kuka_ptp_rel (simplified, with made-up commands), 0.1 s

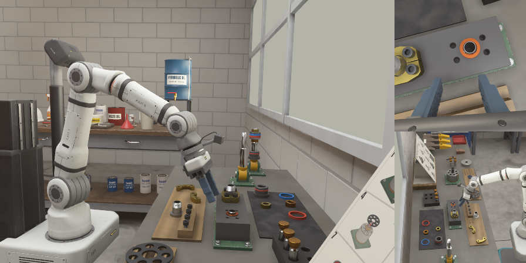R joints 13 8 109 6 38 -13, 587 -107 104, 44 -3 -90, -8 -100 0, 49. Torso joints 277. Base. Camera 679 -957 397, -16 98 -13, 99 17 2

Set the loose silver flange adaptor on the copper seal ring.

PTP_REL {A1 -0.89, A2 -3.10, A3 3.66, A4 -1.05, A5 -0.61, A6 2.13}
GRIP(52.7)
